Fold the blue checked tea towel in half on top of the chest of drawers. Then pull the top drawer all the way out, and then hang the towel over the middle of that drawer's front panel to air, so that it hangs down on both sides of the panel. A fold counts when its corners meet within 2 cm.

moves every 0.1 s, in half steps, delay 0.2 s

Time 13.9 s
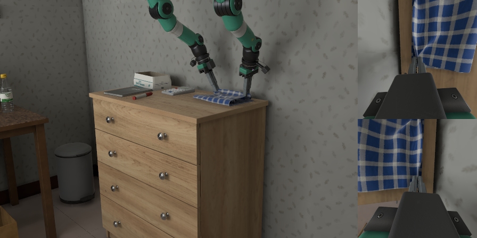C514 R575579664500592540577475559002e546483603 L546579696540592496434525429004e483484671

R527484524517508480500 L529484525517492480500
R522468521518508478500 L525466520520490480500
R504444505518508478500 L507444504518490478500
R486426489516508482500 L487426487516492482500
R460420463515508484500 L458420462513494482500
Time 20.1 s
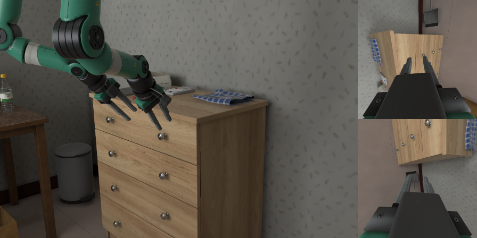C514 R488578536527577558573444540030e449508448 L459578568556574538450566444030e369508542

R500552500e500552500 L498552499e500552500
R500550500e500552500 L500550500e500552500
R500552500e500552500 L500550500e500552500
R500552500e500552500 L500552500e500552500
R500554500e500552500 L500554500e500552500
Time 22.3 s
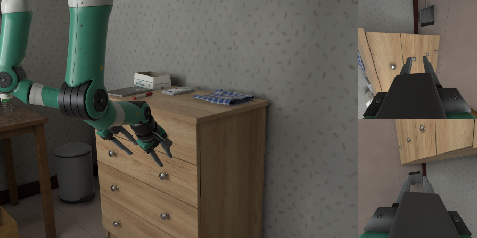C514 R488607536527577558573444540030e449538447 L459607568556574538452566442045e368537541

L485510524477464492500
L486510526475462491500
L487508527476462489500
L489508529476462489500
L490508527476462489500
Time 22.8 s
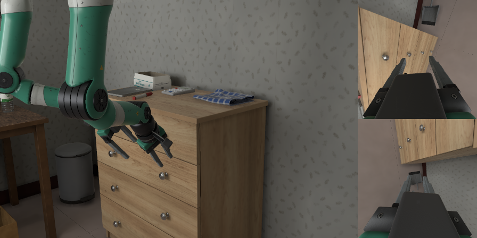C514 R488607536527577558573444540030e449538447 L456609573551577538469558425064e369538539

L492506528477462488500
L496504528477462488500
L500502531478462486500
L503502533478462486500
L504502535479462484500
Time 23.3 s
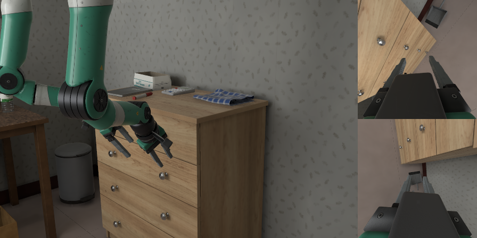C514 R488607536527577558573444540030e449538447 L455610579547580538500543410064e372538536

L507500538479462484500
L511498542480462483500
L516496546480462483500
L520496551481462481500
L523494557481462481500
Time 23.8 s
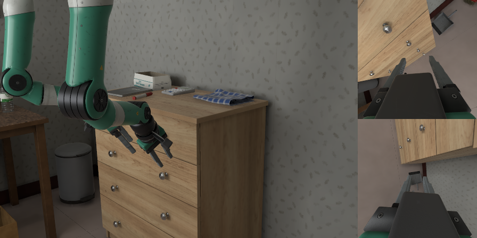C514 R488607536527577558573444540030e449538447 L456610586546580539527529408064e377539535

L529490566482462479500
L539486577482462479500
L552484590485464479500
L566480598487470483500
L575476602491476485500
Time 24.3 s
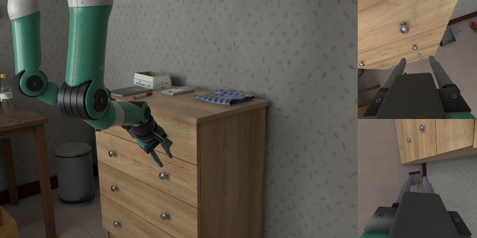C514 R488607536527577558573444540030e449538447 L462608600547578541555510417064e386541539

L574494592494486491500
L571522575496492495500
L556546554
L542552538
L527544524
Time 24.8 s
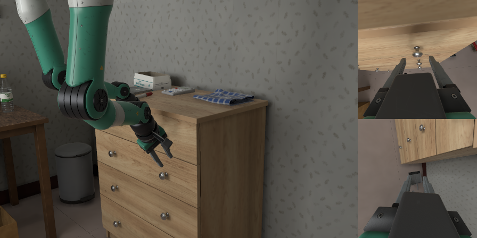C514 R488607536527577558573444540030e449538447 L477608619548577542567500425064e403539553

L518532516
L510518506
L505510503
hold
hold
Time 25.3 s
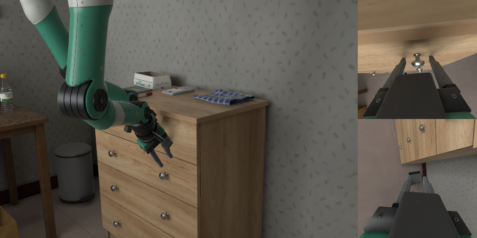C514 R488607536527577558573444540030e449538447 L483615624548577543567500426064e415534564

hold
L501498498500500500460
L501500498500500500460
L501500498500500500460
L500500500500500500460
L500500500500500500465
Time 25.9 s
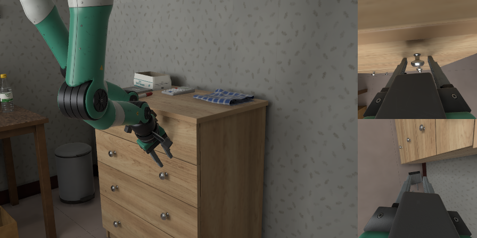C514 R488607536527577558573444540030e449538447 L483616624548577543567500426042e415534564

L498500496
L484500485
L464500468
L435500442498500503500
L406500417496500507500
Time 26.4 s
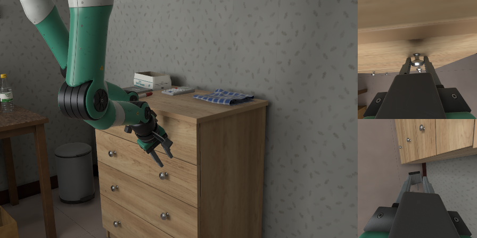C514 R488607536527577558573444540030e449538447 L483616624548577543567500426034e415534564

L388502401493500507500
L384504396492500509500
L388506401491500511500
L389506402490500512500
L388506401490500512500
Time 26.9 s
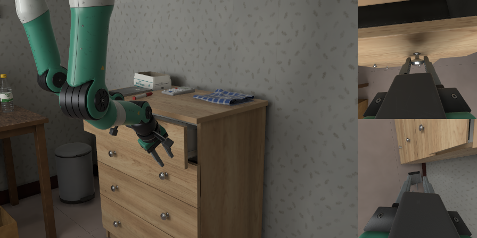C514 R489607536527577558573444540030e449538447 L468615611547578542567500425034e398541548

L385508397488500511500
L384508396487500513500
L385508397487500513500
L385508397487500513500
L384510396489500514500
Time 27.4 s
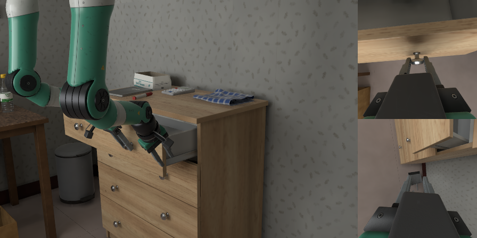C514 R489607537527577558573444540030e449538447 L448615593542582538567500425034e379539532

L382510395489500514500
L384510396489500514500
L399510410487500513500
L417510426
L433510441
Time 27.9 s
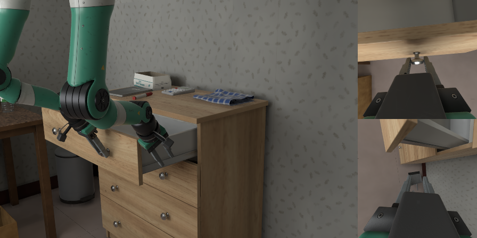C514 R489607537527577558573444540030e449538447 L428615575537586534567500425034e364532519

L444510450492500509500e464478489
L453510458
hold
L471510475
hold
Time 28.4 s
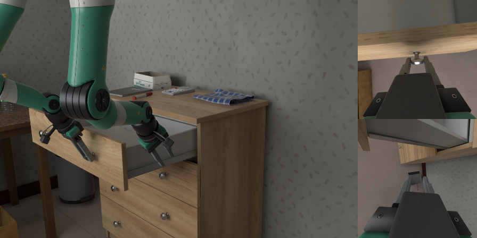C514 R489607537527577558573444540030e449538447 L418615567535588532567500425034e356527514

hold
L476510478494500506532
hold
hold
L487502487
hold
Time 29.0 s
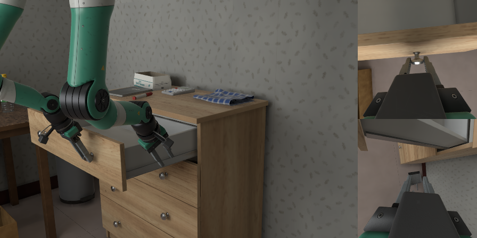C514 R489607536527577558573444540030e449538447 L416616565534589530567500426040e356526514

hold
hold
hold
hold
hold
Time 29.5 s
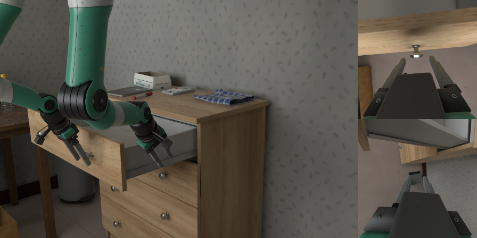C514 R488607536527577558573444540030e449538447 L415616563533590529567500425066e356526514

hold
R500498500 L500498500
R500490500e500490500 L500490500e497490505
R500478500e500476500 L500478500e497476505
R500462500e500460500 L500462500e498462503
R500450500e500452500 L500450500e500452500
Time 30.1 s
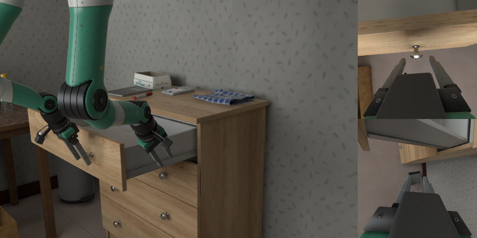C514 R488605536527577558573444540030e449536447 L415615563533590529567500425066e355524514

R500438500e499448497 L500438500e497446498
R500438500e499446497 L500438500e497444498
R500438500e499446497 L500438500e497444498
R500444500e500446500 L500444500e498446499
R500448500e500448500 L500448500e500448500
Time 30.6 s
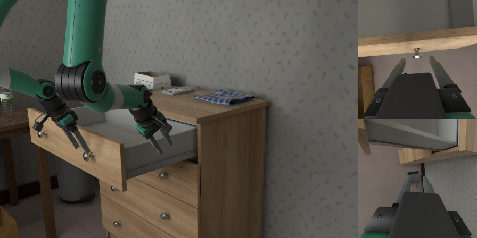C514 R488594536527577558573444540030e449528447 L415604563533590529567500425066e355516514

R500450500e500448500 L500450500e500448500
R500448500e500448500 L499448502e500448500
R500450500e500448500 L500450500e502448501
R500448500e500448500 L500450500e502448501
R500450500e500448500 L500450500e502448501
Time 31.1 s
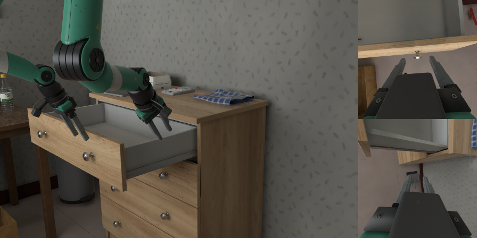C514 R488583536527577558573444540030e449517447 L415592563533590529567500425066e355504514

R500448500e500448500 L500448500e500448500
R500448500e500448500 L500446500e500448500
R500446500e500448500 L500446500e500448500
R500448500e500448500 L500448500e500448500
R500448500e500448500 L500450500e500448500
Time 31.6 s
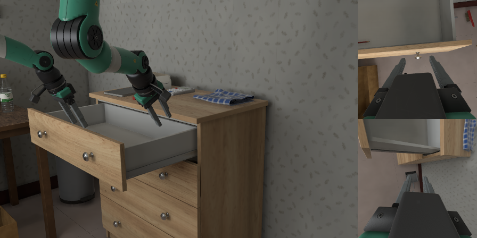C514 R488572536527577558573444540030e449505447 L415581563533590529567500425066e355493514

R500452500e502448501 L500452500e502450501
R500456500e501448503 L500456500e503452502
R500468500e502456504 L500468500e504458505
R500482500 L500482500
hold
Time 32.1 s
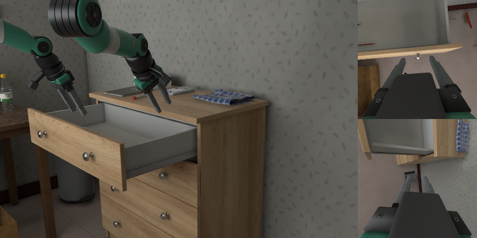C514 R488561536527577558573444540030e449494447 L415571563533590529567500425066e355482514

hold
hold
hold
R502502501500500500528 L510502504502508501492
R504504505499500502500 L522504509505516503500
R508508510 L540508516508530505500
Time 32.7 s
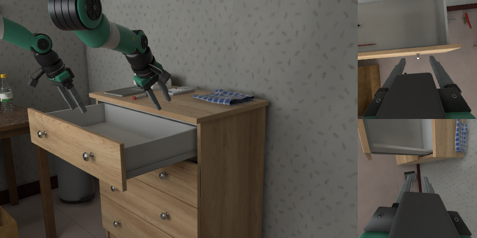C514 R488560536527577558573444540030e449491447 L415569563533590529567500425066e355479514

R511510512496500502500 L551510520511538505500
R513512513 L560510521513544506500
R513512513496498502500 L564510522514546504500
R513512513496498502500 L567508521516548505500
R513510513496498502500 L568506519514546504500
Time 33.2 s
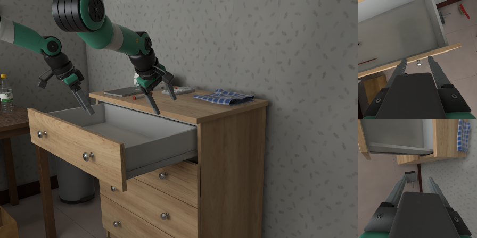C514 R490562538526578556573446541058e450492450 L424571567536589527547508412058e359483519

R514510511496500502500 L569504518514546504500
R513510513498500503500 L569500518514546504500
R513510513498498503500 L569500515517546503500
R515508514498498503500 L569498515517546503500
R515508514496498502500 L570496513517546503500
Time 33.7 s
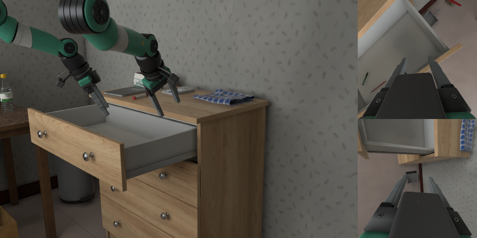C514 R493564540524580555574448543058e451493455 L439573571542588523514519403058e367489526

R515508514496498502500 L571494514517546503500
R514508511498498503500 L572492513518546502500
R514506511498500503500 L572490510516544501500
R514506511498500503500 L573488508517544499500
R515504514498498503500 L573486508519544500500
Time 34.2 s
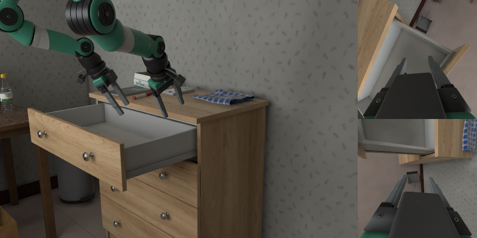C514 R496566543521582553575451545058e454494462 L455572574548586519477533408058e378493535

R516504512 L572486505519546500500
R516504512498498503500 L571484504519544500500
R512504510 L560484502514538500500
R511504509 L547486504513528499500
L528492501507518500500
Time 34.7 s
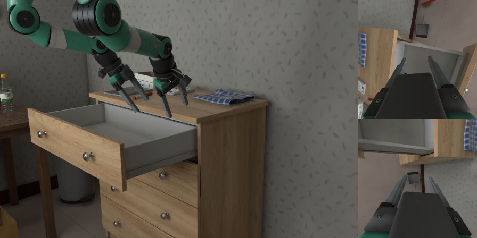C514 R499567546519583553575453547058e456494465 L469569575553584514452543424058e386494540

hold
L503498499
hold
hold
B501500500
B505502500
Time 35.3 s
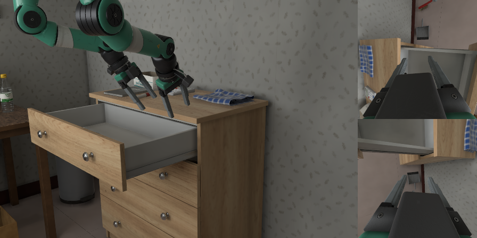C514 R500568547519583552575453547058e457494467 L474567576554583512444546431058e390494542

B512506499
B521510498
B530514498
B539518498
B546522497
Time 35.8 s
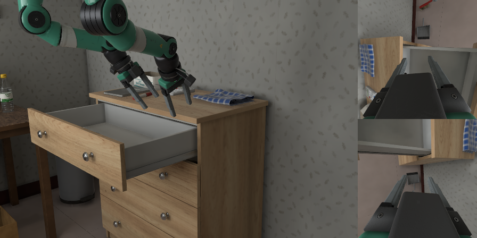C514 R503568552519583552575453547058e459494471 L476567581554583512444546431058e392494546

B553525496
B558527496
B562528496
B565530496
B567531496
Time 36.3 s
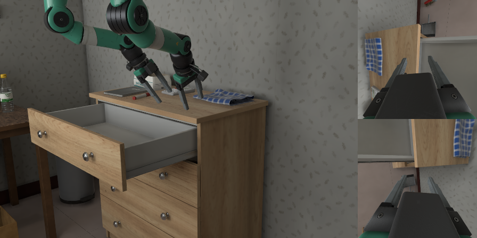C514 R516568581520583552576453546058e472494502 L490567610554583511443546432058e406494577

B567531495
B566530495
R501500498499498502500 B563529496
B560528496
B556526496
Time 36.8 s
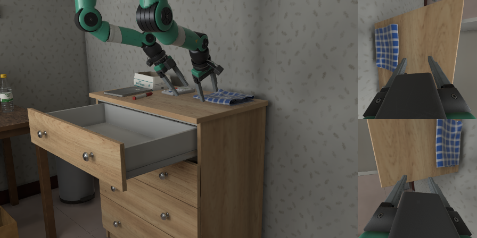C514 R531568610521583552577453544058e484494528 L505567640554583510442546433058e419494605

R499500497500500500500 B550524496
B543520497
B535517498
B527513499
B518509499
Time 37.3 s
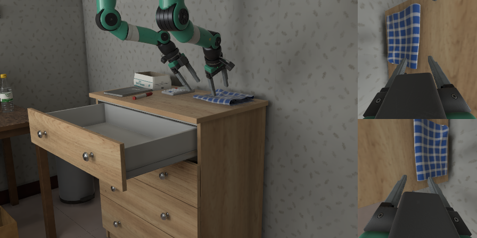C514 R543568635520583552577454544058e496494556 L518567665555583510441546433058e432494633

B509504499
hold
hold
hold
hold
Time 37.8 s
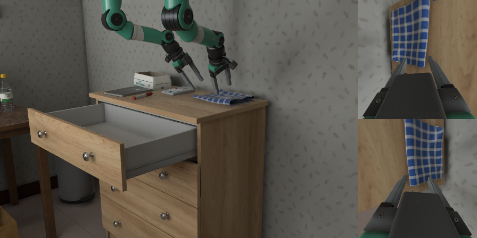C514 R547568641520583551577454544058e500494564 L521567671555583509441546433058e436494642

R506510506498498503500 L507510507498502503500
R512524515493496507500 L515524514492504509500
R519544522488494516500 L523544524488506516500
R523554524484492521500 L524556525483508520500
R515556517483492523500 L517558518482508522500
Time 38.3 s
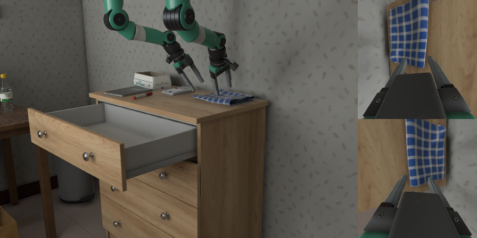C514 R547570642518585550578457546058e501494566 L523570673552585507439543433058e439494643

R509548508483492520500 L510550511484508521500
R502538501485494516500 L502538504487506518500
R500528500490496512500 L498528499491506514500
hold
R498506499498498503500 L498506499498502503500
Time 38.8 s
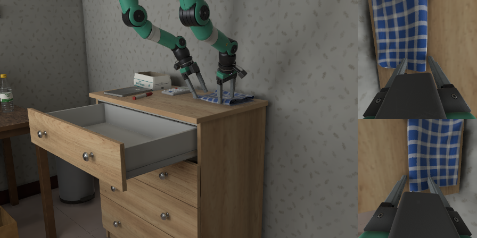C514 R550581645502592540580475554058e516491582 L526581676539592493430525433058e458491654

hold
hold
hold
R503502502500500500494 L503502502500500500494
R507502504 L507502504
R508502505 L508502505
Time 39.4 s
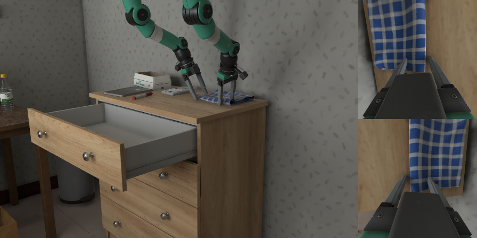C514 R550582645500592539580477555058e517490583 L526582676538592492429523433058e459490655

R509502508500500500494 L507500507500500500494
R506502506 L506502506
R506502506500500500494 L506502506500500500494
R507502504 L507502504
R507502504500500500494 L507502504500500500494
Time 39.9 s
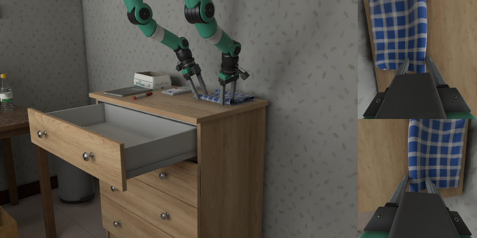C514 R551582646500592539580477555047e519489585 L527582676538592492429523433046e461489657

R505502503 L505502503
R504502505500500500494 L506502506500500500494
R504502505 L506502506
R506504506500500500494 L506502506500498500494
L507502504
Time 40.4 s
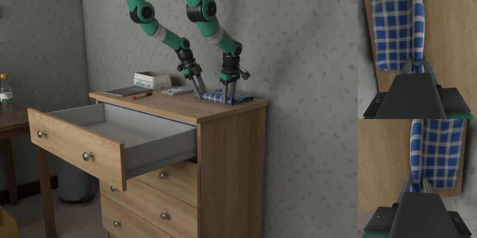C514 R553582647500592539580477555029e521488587 L528583677538592492429523433028e464488658

R507504504498500499494 L507502504500500500494
R507504504 L507502504
R507504504500500500494 L506502506500500500494
hold
R501504498499500502494
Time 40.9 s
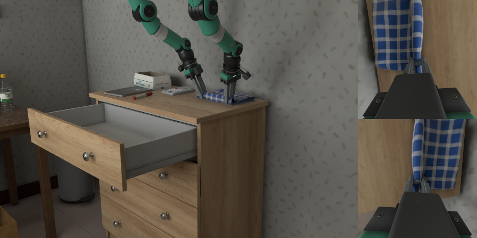C514 R554583648500592539580476555020e523487589 L530583679538592492429523433019e466486660

hold
L500502500500500500494
hold
R499506497498500499495
R499506497498500499504
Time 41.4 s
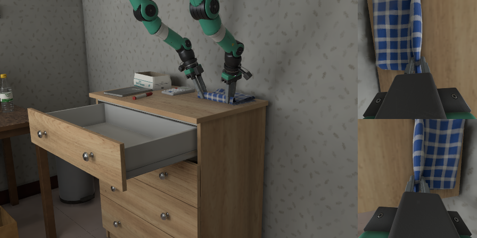C514 R554582649500592539580477555015e524486590 L530583679538592492430523433017e467486660

hold
R499506497500500500504
hold
hold
hold
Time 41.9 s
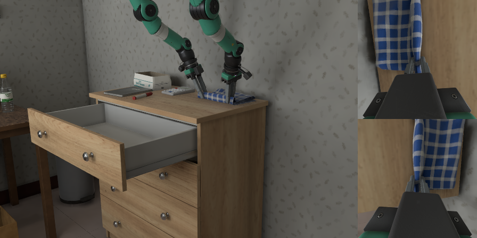C514 R554582649500592539580476555014e523486590 L530583679538592492430523433017e467486660

hold
R500488500504504493500 L500486500506498494500
R502468501509506486500 L501464503513494487500
R502440501517510477504 L502436504519490477504
R505416503523514472504 L504414505524488470500
R508394505529516466500 L508392505527486465500
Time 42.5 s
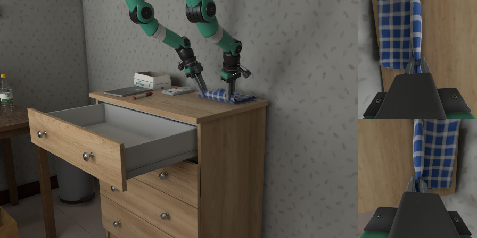C514 R555579649505591542580471553009e520489586 L530580679542591496432529433016e463488657

R508380505531516463504 L508380505530486464500
R507366504531514463500 L507366504530484464500
R507358504530514464500 L504360505528486463500
R503368502526512469500 L502370501525488468500
R502392501520510475500 L500392500519490474500
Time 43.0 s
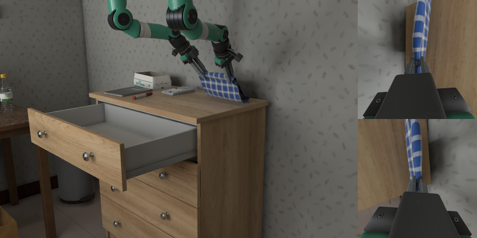C514 R556556650530577557574444537007e504494569 L532556680561577518449556435016e442494644

R500432500512508484500 L500430500512492484504
R502466501
hold
R501498498501500498500 L500498500500500500504
hold
